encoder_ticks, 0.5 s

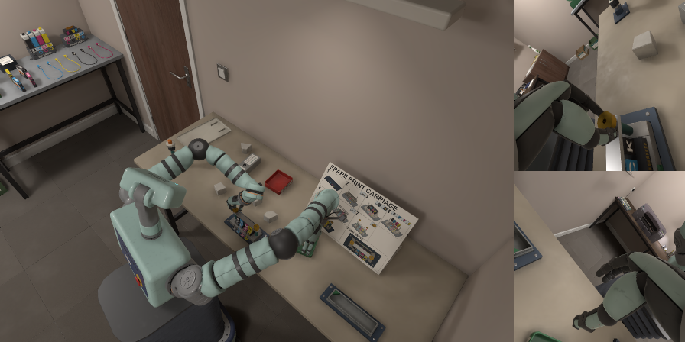R joints 119 50 -127 61 -98 139 -53, 522 -310 180, 0 1 -100, -95 -30 0, 63, tips 13 2 105, 18 77 106, 3 77 105. L joints 112 28 -100 87 -102 126 -23, 418 60 99, -1 -1 -100, 61 -80 0, 11, tips 13 -22 104, 12 -55 105, 6 -37 53. Torso joints 226. Base. Camera -20 -687 1314, 40 53 -74, 79 -61 -1
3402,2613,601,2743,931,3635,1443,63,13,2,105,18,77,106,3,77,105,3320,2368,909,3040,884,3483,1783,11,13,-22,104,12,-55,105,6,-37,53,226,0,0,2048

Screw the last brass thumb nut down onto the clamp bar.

3403,2613,600,2741,931,3636,1441,63,13,1,105,18,77,105,3,77,105,3441,2385,832,3307,675,3291,1439,0,12,-34,101,15,-43,102,5,-37,54,226,0,0,2048
